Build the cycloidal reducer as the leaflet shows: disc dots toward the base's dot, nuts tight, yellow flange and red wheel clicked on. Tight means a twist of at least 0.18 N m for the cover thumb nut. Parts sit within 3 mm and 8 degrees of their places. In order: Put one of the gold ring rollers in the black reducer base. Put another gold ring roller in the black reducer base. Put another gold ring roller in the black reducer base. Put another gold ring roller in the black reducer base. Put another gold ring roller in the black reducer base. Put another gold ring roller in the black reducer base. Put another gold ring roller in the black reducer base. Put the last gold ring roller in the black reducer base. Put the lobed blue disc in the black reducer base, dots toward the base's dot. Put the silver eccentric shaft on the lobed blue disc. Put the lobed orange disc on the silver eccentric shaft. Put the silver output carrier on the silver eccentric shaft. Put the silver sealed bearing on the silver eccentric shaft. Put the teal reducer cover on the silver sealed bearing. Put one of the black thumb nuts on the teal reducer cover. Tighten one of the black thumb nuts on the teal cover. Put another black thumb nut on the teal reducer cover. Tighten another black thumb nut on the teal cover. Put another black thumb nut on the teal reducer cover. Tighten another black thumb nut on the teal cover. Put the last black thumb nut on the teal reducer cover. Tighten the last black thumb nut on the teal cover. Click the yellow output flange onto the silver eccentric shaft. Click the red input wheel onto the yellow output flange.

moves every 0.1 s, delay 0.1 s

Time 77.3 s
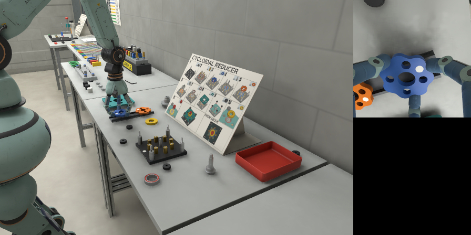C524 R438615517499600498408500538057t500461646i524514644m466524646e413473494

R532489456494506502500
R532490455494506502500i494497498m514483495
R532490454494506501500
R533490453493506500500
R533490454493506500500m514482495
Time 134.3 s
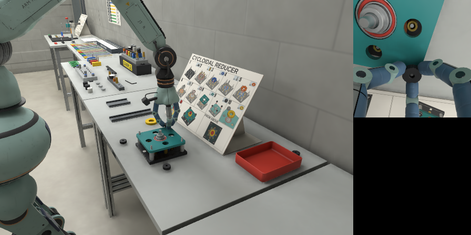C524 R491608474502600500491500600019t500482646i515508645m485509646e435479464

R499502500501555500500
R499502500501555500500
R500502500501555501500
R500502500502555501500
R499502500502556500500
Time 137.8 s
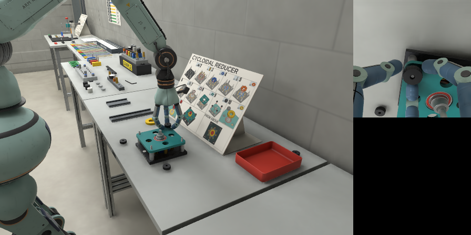C524 R491609474501600501523500403031t500477645i520512646m480512646e436480463

R500500500499441499500t500499501i501500501m499500501
R500500500499442499500t500498501
R500500500498443500500m499501501
R500500500498443500500i501500500m499501500
R500500500499442500500m499501500
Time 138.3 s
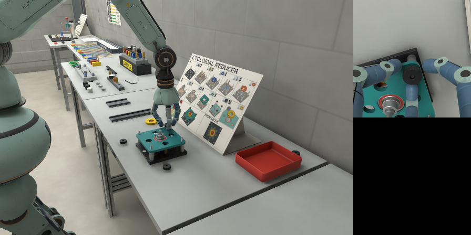C524 R491609474502600500597498476033t500475646i521512647m479512646e435480464

R500500499499442500500
R501501495498442500500t500503499
R502501494498441500500t500503499m505499499
R503500493498440500500m508497499
R502500497499441500500m505498499
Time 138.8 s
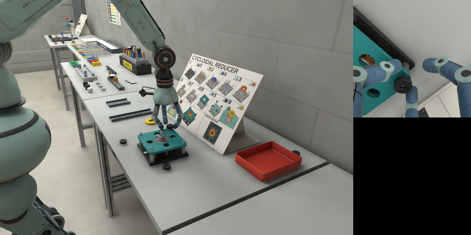C524 R491609475502600501566498575037t500476646i522512647m475515647e435480464

R500500501499441500500m502499500
R499500501498442499500t500499500
R501500501499441499500m499500500
R502501501499441500500
R502501502499442500500t500505499
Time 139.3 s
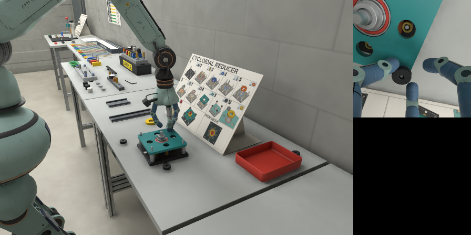C524 R491608473502600500473500596036t500472647i522512647m479512647e435480463

R500501503499441500500t500506499
R499501502499442500500t500507499
R499501500499445500500t500508498
R500501499499467499500t500508498
R500501499500488499500t500506498i503496500
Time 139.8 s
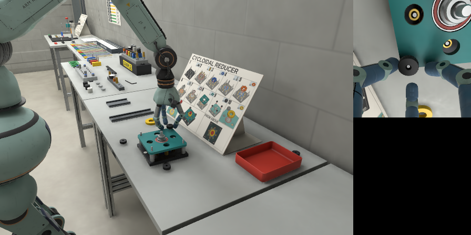C524 R491609474501600501401501511035t500474647i520515646m478513647e436480464

R500500500
hold
Rt500502500i497498501m504498500
R499500498500502500500t500500501i497499501
R498500496500505500500t500499500i496499500m504498500
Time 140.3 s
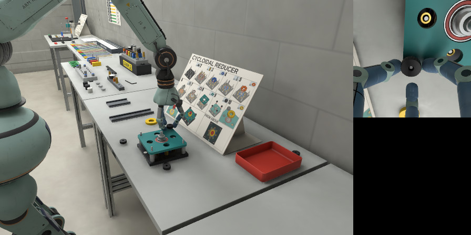C524 R492609474502600501400502500033t500476646i521511646m478512647e435480463

R499500497500512500500i495498500m505497500
R499500498500521500500t500507498i495498498m504497498
R499500499501537500500t500514495i489494494m510494494
R499501499502552501500t500520492i484491490m516491490
R498501499501558501500t500521491i485491491m515492491
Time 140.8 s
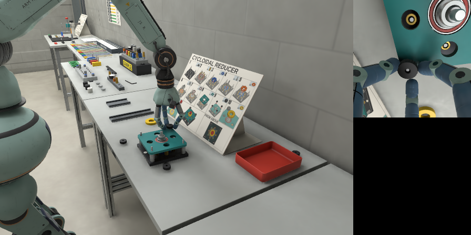C524 R492608473502600500403502525025t500473648i515508646m485509646e435479463

R496500500501559501500i490491493m510494494
R495500500501560501500i493489494
R495500499501560501500i495489495
R495500499502559501500i495487495m512493493
R495500499502559501500
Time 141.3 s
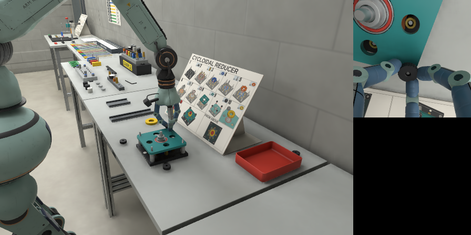C524 R492609473502600500487500599018t500476647i508510643m489507643e436480463

R495500499502560501500i494485493m512491492
R495501500501560501500
R496501501501560501500
R496501501502560501500
R496501502502559500500i494483492
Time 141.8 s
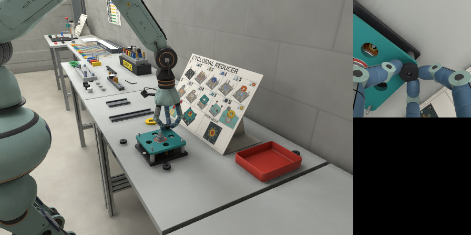C524 R492608472502600500583498555018t500477646i510511644m489508643e436480463

R496501503501560500500
R497501504501560500500
R497501504502560500500
R498501505502559500500
R499500505502559500500i493482492m513489491
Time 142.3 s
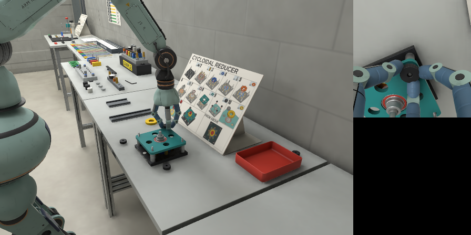C524 R491609471502600500586499450019t500479646i511511644m489509643e436480462

R500500506501558500500
R501501506501559500500
R502500505502559499500
R503500505502559499500
R504501505501560499500
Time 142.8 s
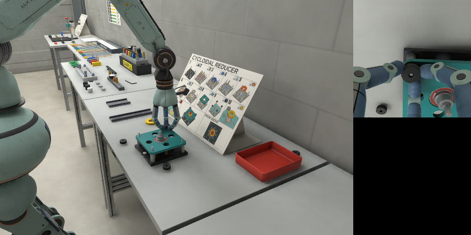C524 R490609471501600500495500400019t500480646i512512645m490510643e435479462

R504500504501559499500
R505500504501559499500
R505500503502556500500
R505500502501535499500
R505500501500513499500
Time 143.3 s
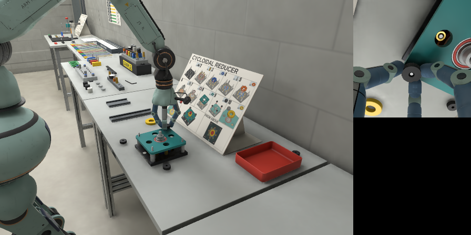C524 R490609472501600500409501458019t500480646i514512645m491510643e435479463

R505500501
hold
Rt500511496i490490494m509491494
R505500501501499499500t500504498i497495498m503497498
R505500500501496499500t500499500i501500500m499500500
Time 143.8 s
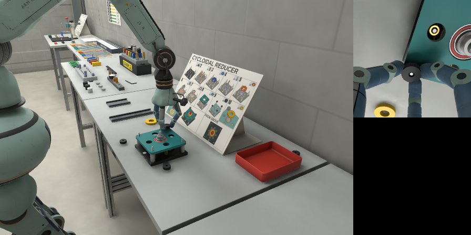C524 R490609473501600500405501469019t500480646i513512645m491511643e435480463

R504500500500488499500t500496500i503500500m497501500
R504501501499478499500
R503501501499463499500t500498500
R502500500499449500500i501498500
R501500500499443500500
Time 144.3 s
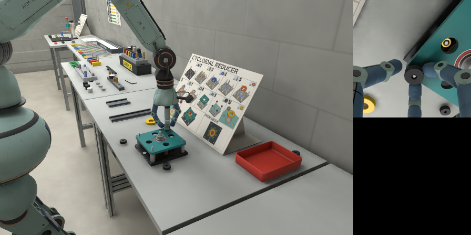C524 R491609473502600500428501431028t500476646i517515645m485513644e436480463

R501501500499440500500m503499499
R501500500499440500500i500498500m504499499
R502500500499441500500m505499499
R502500500500442499500m506500498
R502500500500442499500i500500499m507500498
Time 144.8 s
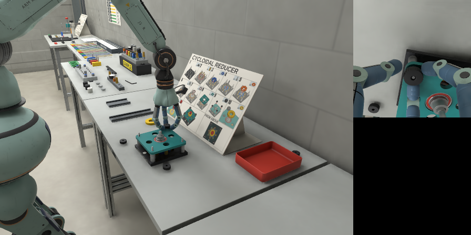C524 R491609473501600500530500405028t500477646i517513645m483512644e436480463

R502500501499441500500i500501500m508500497
R502500501498440500500m509500497
R501500501499441500500
R501500501499442500500m508499497
R501500501499441500500m508498497
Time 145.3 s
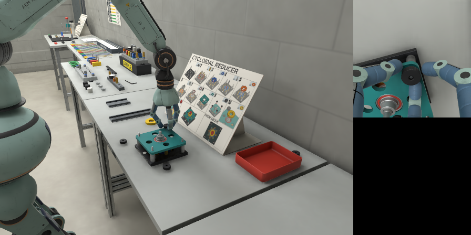C524 R491609472501600500599499484027t500477646i517513645m486513644e436480463

R500500501499441500500
R500500497499440500500m507496497
R502500494499439499500t500505498m506494496
R504499493499440499500
R502500496498441499500m499497500
